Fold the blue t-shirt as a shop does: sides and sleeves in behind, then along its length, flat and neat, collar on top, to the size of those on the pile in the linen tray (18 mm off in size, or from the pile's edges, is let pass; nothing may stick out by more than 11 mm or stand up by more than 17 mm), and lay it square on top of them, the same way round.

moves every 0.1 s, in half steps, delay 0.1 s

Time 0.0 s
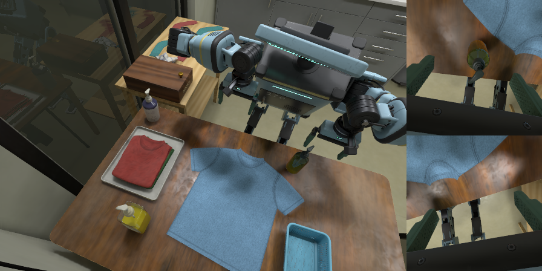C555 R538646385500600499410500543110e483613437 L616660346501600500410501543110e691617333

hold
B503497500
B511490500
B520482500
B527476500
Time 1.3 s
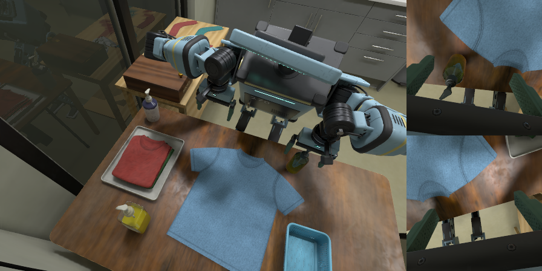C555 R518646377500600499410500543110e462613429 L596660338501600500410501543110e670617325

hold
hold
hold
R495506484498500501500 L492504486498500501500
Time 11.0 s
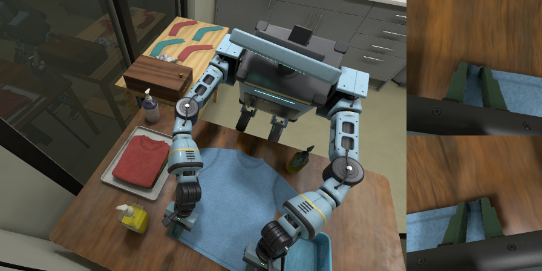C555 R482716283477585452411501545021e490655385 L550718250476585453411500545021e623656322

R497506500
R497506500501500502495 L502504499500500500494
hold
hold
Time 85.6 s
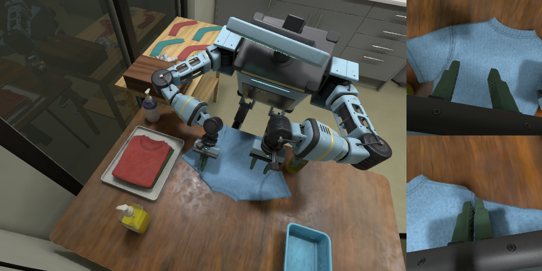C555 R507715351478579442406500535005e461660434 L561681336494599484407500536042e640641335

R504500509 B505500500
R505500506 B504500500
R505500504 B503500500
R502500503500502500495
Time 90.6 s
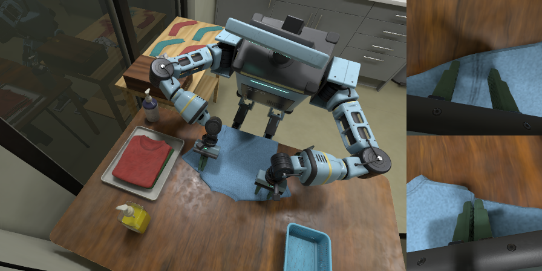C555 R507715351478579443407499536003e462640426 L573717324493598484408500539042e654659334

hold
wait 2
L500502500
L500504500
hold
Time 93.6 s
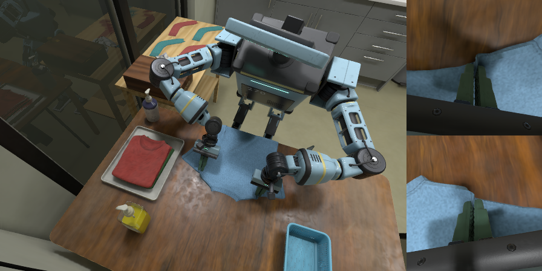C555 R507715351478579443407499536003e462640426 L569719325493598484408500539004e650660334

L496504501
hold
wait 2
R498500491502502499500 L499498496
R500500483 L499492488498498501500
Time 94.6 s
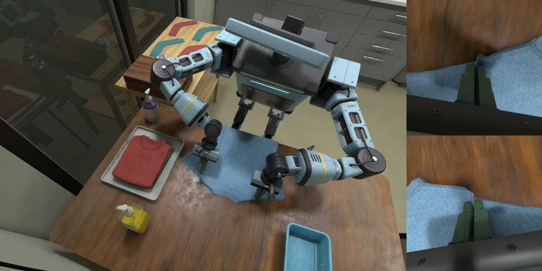C555 R507715346478580445407500537003e464640423 L569717322493598482407500537003e649659334

R498498467504498499500 L500498470494498502500
R498500464503496498500 L501498467494496502500
R497502462503496498500 L501500464494496502500
R496500461504496499500 L500500463494496502500
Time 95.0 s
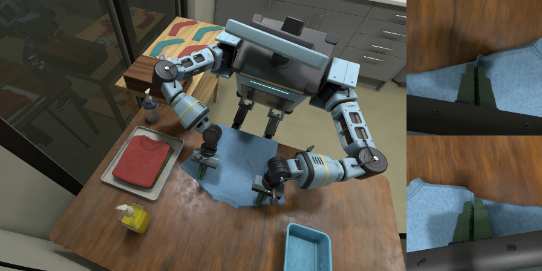C555 R506714339480582447406500535003e467639420 L569717316492597478406500535003e650659333

R496500461504496499500 L498500464494496502500
R495500459504496499500 L495500464494496502500
R491500462504498499500 L494500465494498502500
R490500460506498498500 L491500464494498502500e490492500
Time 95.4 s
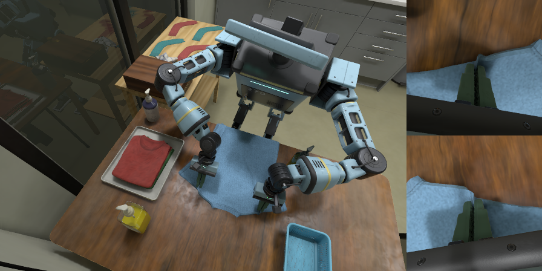C555 R505715330483584449405500532003e470639415 L569717308491596474405500532003e649659333

R491500462 L491500464494500502500
R490500463503500498500 L491500464494500502500
R489502466504500499500 L493502468496498501500
R491500464504498499500 L492500469496498501500
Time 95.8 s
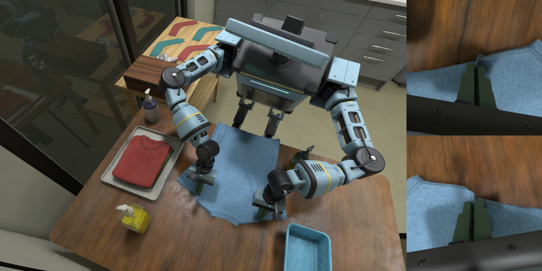C555 R503715322484586452405500532003e475640411 L567717300490595470405500532003e647658333

R491500467504498499500 L491498472494500502500
R490500470 L491500474
R490500473502500499500 L492500476497498502500
R491502474503500498500 L491500477497498502500
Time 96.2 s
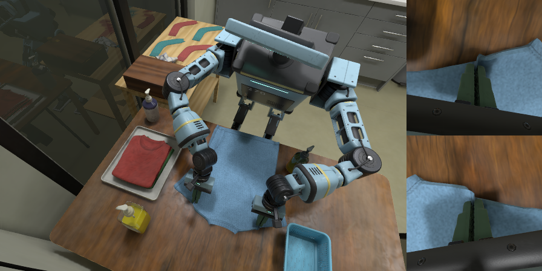C555 R501715314485588455405500531003e479642407 L565717293489594467405500531003e644658333

R492502479 L490500480496500501500
R493500483503498500500 L494500485
R496500491 L498500491
R500500497500500500500
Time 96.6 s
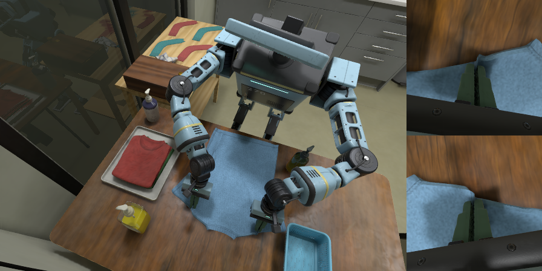C555 R499715309486589457405500530003e482644404 L563717289489593465405500531003e641659334

R500500500
hold
hold
hold
R498504501 L497504500
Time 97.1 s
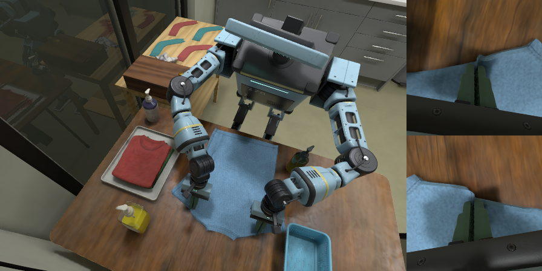C555 R499715309486589457405500530003e483644404 L563717289489593465405500531003e641659334

R497508500 L496506501
R496510501 L497508502
R498508501 L498508501
R498506501 L498506501
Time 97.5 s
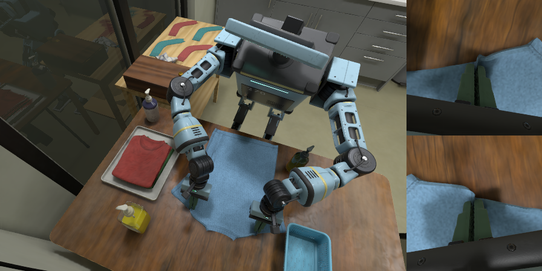C555 R499716309487589456405500530003e483645404 L562718289489593465405500531003e641659334

hold
hold
hold
R494504502503500500510 L503504498500500500510
R491504504503500500519 L509504496500500500519
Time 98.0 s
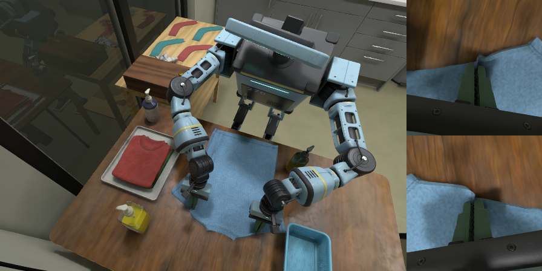C555 R499716309486589456405500530003e482645404 L562718289489593465405500531005e641659334

R488506504500500500500 L511502494
R490502503500500500512 L510502497500500500509
R490502503 L510502497
R490502503500500500509 L511502494500500500509
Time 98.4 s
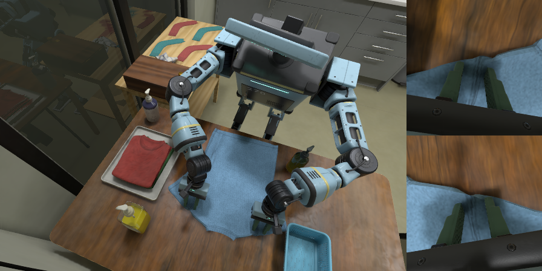C555 R496716310486589457405500530031e481645405 L564718288488593464405500531031e642660334

R488502504 L511502494
R490502503 L508502497
L506502498
R498500501 L503500500e502492499
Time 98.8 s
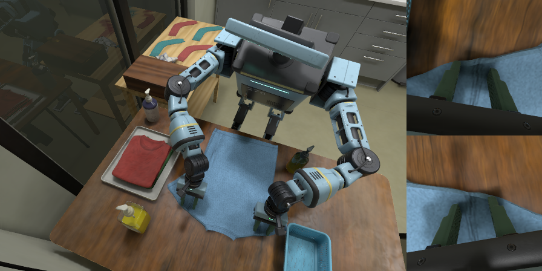C555 R494716311486589457405500530040e480645406 L566718288488593464405500531040e644660334

R502486506 L501488502
R504468509 L502474503
R507452512 L503462508
R509446516 L504456509
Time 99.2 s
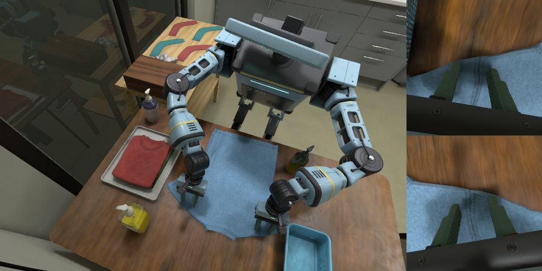C555 R495712312486589457405500530040e479643407 L567714288489593464405500531040e645657333

R508450514 L503458508
R506460511e494468509 L502466506
R503480508 L502482503
R501494502
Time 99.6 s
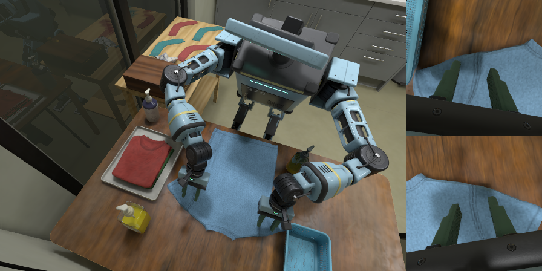C555 R496702315486589456405500530040e476636410 L568706290488593464405500531040e647654333

hold
hold
Le497490500
L498500501e499474498
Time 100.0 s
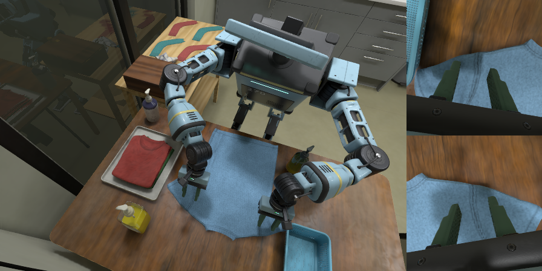C555 R496702315486589457405500530040e476635410 L568706290489593465405500531040e647654333

R500500500 Le499460498
Le493456498
Le492454499
Le493458500
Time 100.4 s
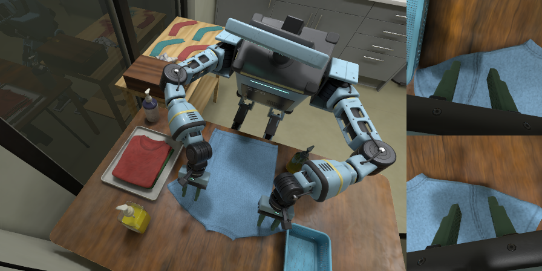C555 R496702315486589457405500530040e476635410 L568706290489593464405500531040e647646332

Le490452503
Le488454504
Re500500500 Le486456505
Re498502501 Le485458506
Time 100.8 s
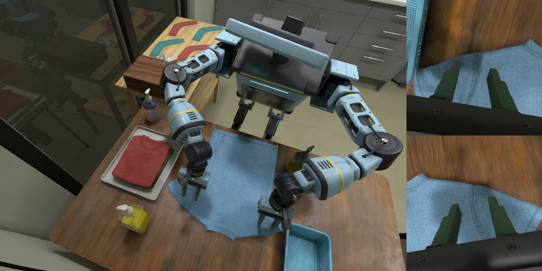C555 R496702315486589457405500530040e476635410 L568706290489593464405500530040e645636333

Le483460507
Le486474505
hold
hold
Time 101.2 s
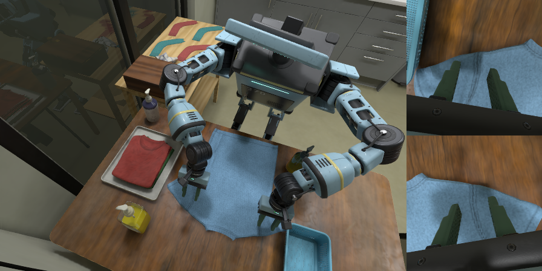C555 R496702315486589457405500530040e476635410 L568706290489593464405500531040e642628334

hold
hold
R512494513502500499500 L506500508
R526490528504500499500 L510500517498500501500
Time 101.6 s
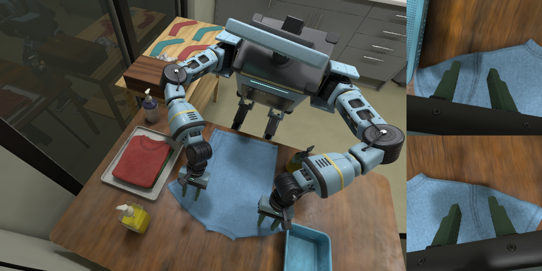C555 R496702315486589457405500530040e476635410 L568706290489593465405500531040e641628335

R533486535506500498500 L514498522
R536486538508500497500 L515500524497500500500
R540486540508500497500 L518502524496500501500
R542488543509502498500 L518502524
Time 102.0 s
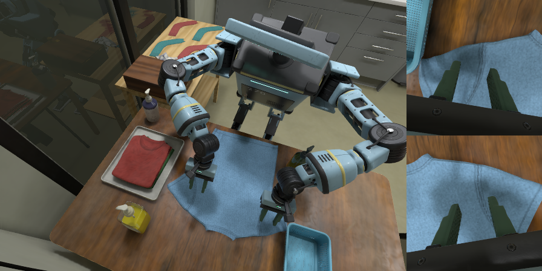C555 R504699323488591461405500530040e475632412 L571706295488592463405500531040e645626335

R549486546510502497500 L518500524498500501500
R553486548509500496500 L519500523497500500500
R555490551512500496500 L521500522496500501500
R558490552512500496500e509478498 L520500520496500501497
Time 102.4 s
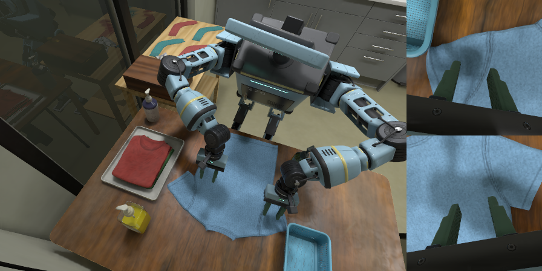C555 R515696334490594468405500531040e475628413 L575706300487591460405500530040e651625335

R564490552512500496500 L519502516497502502500
R565492554512500496503 L520502513497502502500
R566494553512500496500 L519502509496500501500e523510501
R568498552512500496500 L516500505e523510501
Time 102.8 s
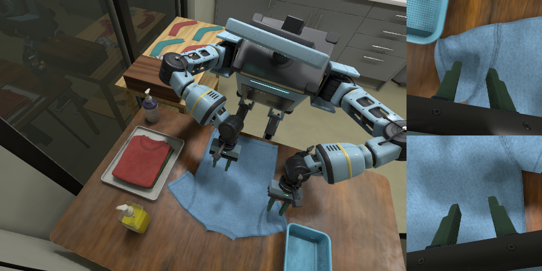C555 R529694346492597476405500531043e477624412 L580706304486589458405500531037e656625336

R574500552512500496500 L516502501497500500500e518506501
R576502553509500496500 L515502496e518506501
R578506552508500497500 L514506495498500501500e516508501
R582506551508500497500 L513510490e511502502
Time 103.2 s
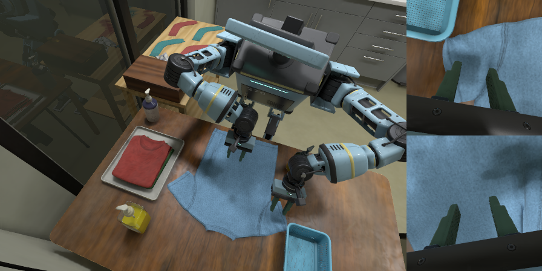C555 R545694358495599484405500531043e483622408 L583707304486589456405500531037e660627336

R584508550509500498500 L512514489e507508500
R582510546509500498497 L510512487e507506500
R582514544509500496500 L510514487e504508499
R580516540509500496500 L509514486
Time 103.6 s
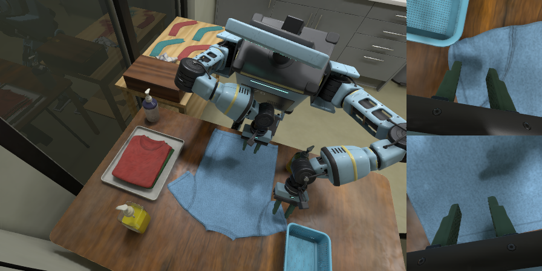C555 R563697369496599490405499531040e493622401 L585709301485588456405500531037e662628336

R576516538508500497500 L508512487
R567516533506500498500 L508510487e509518498
R539510519503500498500e525526484
R512504506e496544491
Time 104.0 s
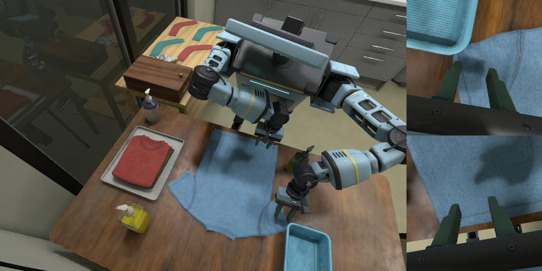C555 R579700377498600495405499531040e505624395 L587712298485588456405500531037e664631336

Re487552492 L497500500
Re486556495
R503500500e494556495
R523508511503500500500e517542490
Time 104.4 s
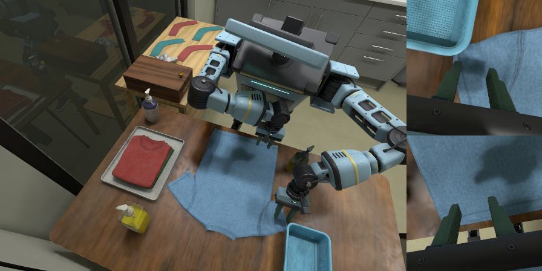C555 R579700377499600496405500531040e504635393 L587712298485588456405500531037e664631336

R544516519506500498500e539520486
R552518524506500498500e546514485
R548520521504500499500
R540528517
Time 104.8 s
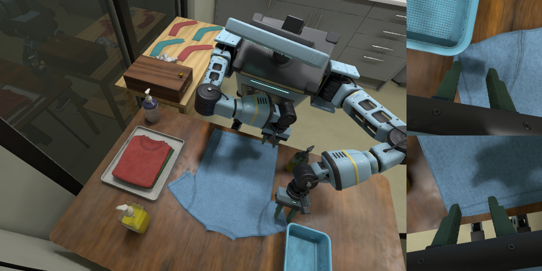C555 R588703381499600499405500531040e510641390 L587712298485588456405500531037e664631336

R535534514
R531536512
R524536509
R515522506
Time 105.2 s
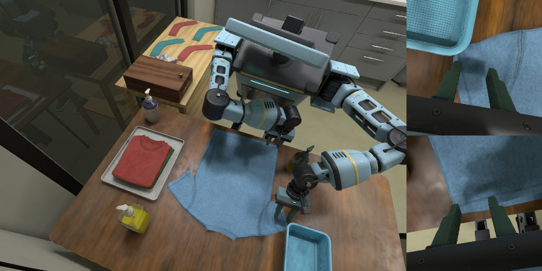C555 R596711384499600500405500532040e518646388 L587712298485588456405500531037e664631336

R505508504
hold
hold
R500502500 L499506496
R498506501 L500512493
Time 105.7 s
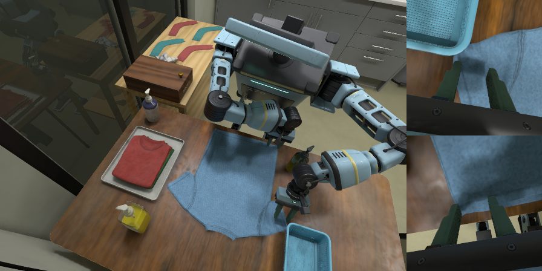C555 R597713385500600500405500532040e520647388 L587712298485588456405500531037e664631336

R500510503 L500516490
R500512503 L499516488
R501512504 L497516490
R498510504 L498514491
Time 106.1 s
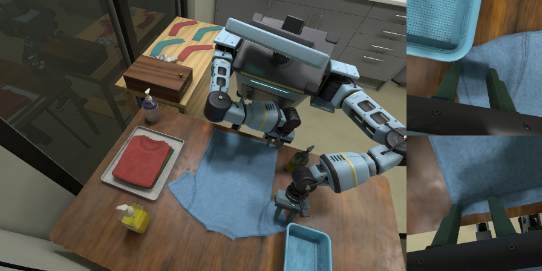C555 R597715385500600500405500532040e520648388 L587715296485588456405500531037e663633335

hold
R500500500
L500500500500500500497
hold
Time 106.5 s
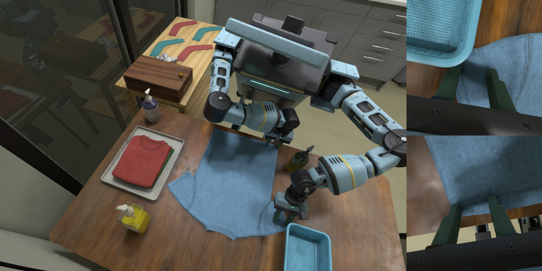C555 R597716386500600500405500531040e520649388 L587717295485588456405500531037e662634335

hold
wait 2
R500502500
R500504500 L499502498500500500503
hold
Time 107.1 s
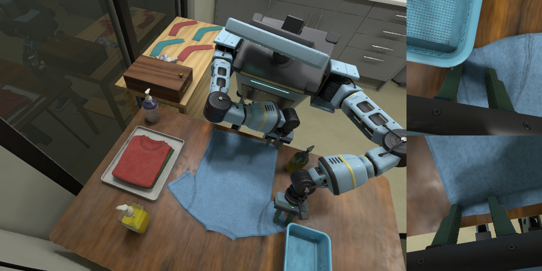C555 R597716386500600500405500532040e520649388 L587717295485588456405500531035e662634335

L500502500500500500497
hold
hold
hold
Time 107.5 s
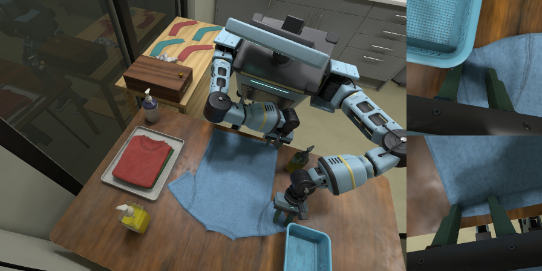C555 R597716386500600500405500532040e520649388 L587718295485588456405500531034e662634335

hold
R500502500 L500502500
R500504500 L500504500
L500504500500500500503
L500502500
hold
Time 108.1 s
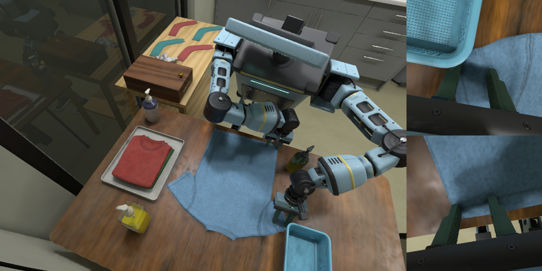C555 R597717386500600500405500532040e520650388 L587718295485588455405500531037e662635335

L500502500500500500497
hold
L500502500500500500490
hold
L500502500500500500510
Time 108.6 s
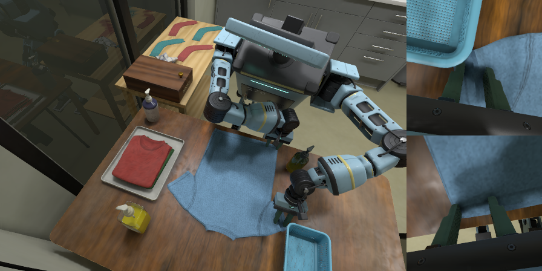C555 R597717386500600500405500532040e520650388 L587718295485588455405500531026e662635335

hold
hold
R500502500 L502504499
R500504500
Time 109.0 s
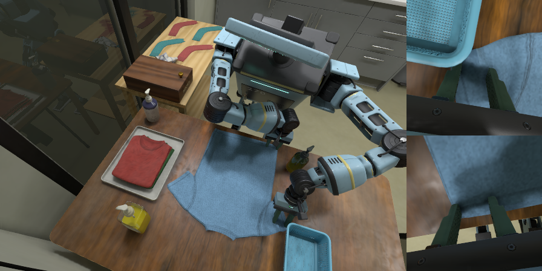C555 R597717386500600500405500531040e520650388 L587718295485588455405500531036e662635335

L502506499
hold
hold
R500502500
R500504500
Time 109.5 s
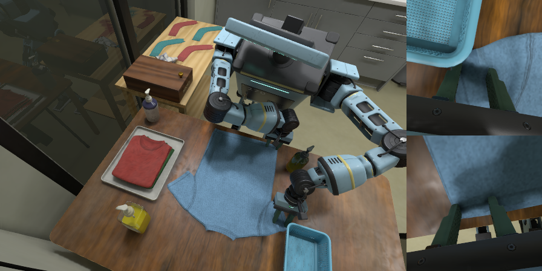C555 R597717386500600500405500532040e520650388 L587718295485588455405500531036e662635335

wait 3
R499504498
hold
R500504500
hold
hold
R496504501500500500490 L497506500500500500492
R491504502500500500490 L494506502500500500490
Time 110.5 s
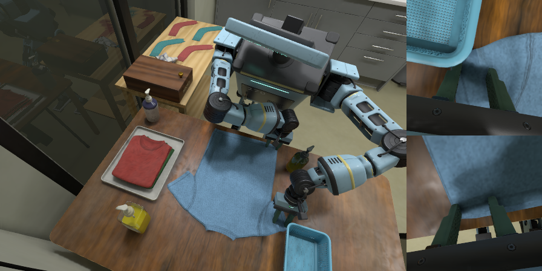C555 R597718386500600500405500532040e520650388 L587718295485588455405500531036e662635335

R490504503500500500490 L492506503502500499490
R490504503500500500490 L490506503503500500490
R488504504501500502490 L490506503501500502490
R488504504501500502490 L491506504500500500492
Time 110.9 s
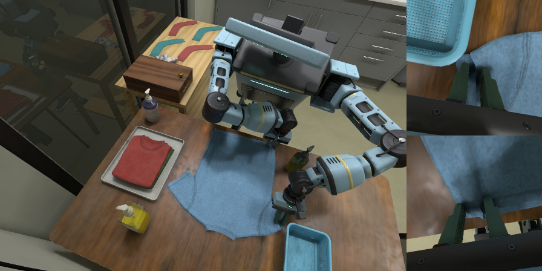C555 R595718386500600499405500531021e518650389 L585718295485588455405500531017e660635334

R487504502500500500490 L491506504500500500494
R488504501500500500494 L490506503
R493504500500500500495
hold
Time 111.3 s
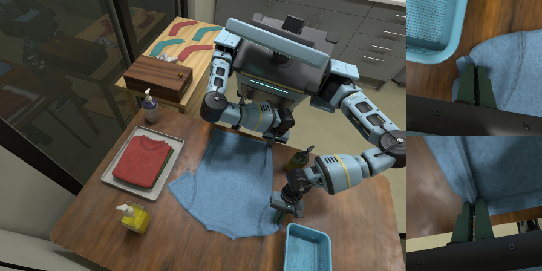C555 R593718387500600500405500531005e516650389 L583718296485588455405500531004e659635334

hold
hold
R497504500501500502490
hold
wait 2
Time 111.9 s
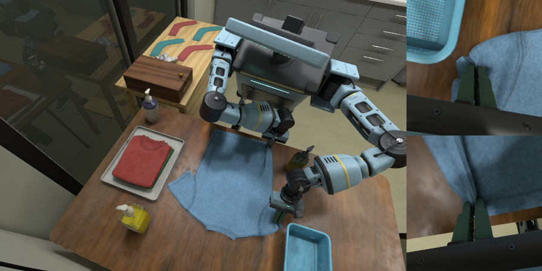C555 R593718387500600500405500531005e516650389 L583718296485588455405500531004e659635334

R498498501 L498492501
R498492501 L497478500
R498490501e500498500 L494468499e500478503
R498488501e497492500 L493466500
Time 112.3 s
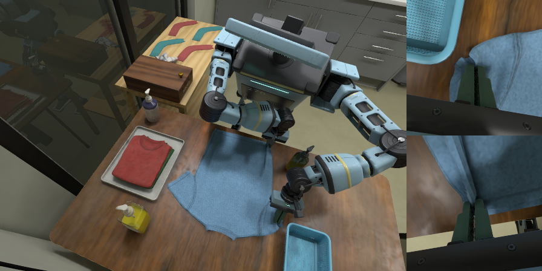C555 R593717387500600500405500531005e516650389 L583715296485588455405500531003e659634334

R498488501e497486500 L488464504
R497488500e496490501 L485464506
R496488501 L479466508
R492488503 L473466507
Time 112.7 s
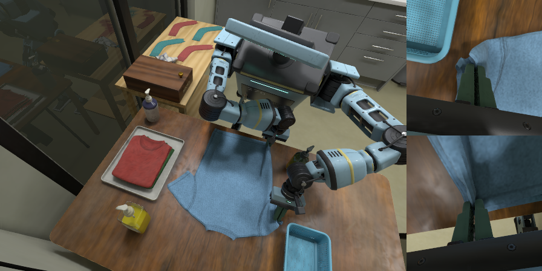C555 R592714387500600500405500531005e515648389 L580707297485588455405500531003e658630335

R490488503 L468466511
R490488503 L464468512
R490490503 L458472514
R488490504 L454474515e457482502
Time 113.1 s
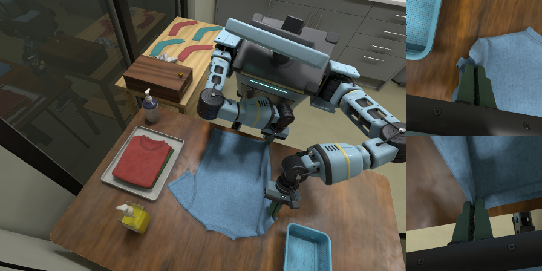C555 R590712388500600500405500531005e513646390 L572700299485588455405500531003e653626335

R486492505 L450478517
R486494505 L447484519
R486496505 L444492519
R486496505 L443496517
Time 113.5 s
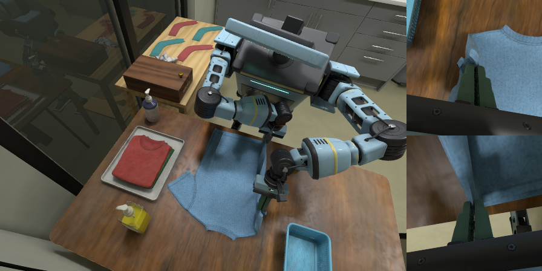C555 R587710389500600500405500531005e510645390 L561696303485588455405500531003e643624335

R484498505 L444502519e445500506
R484500505 L447508519e448504506
R486502505 L450514517e452512506
R488504504 L452518516e453512507
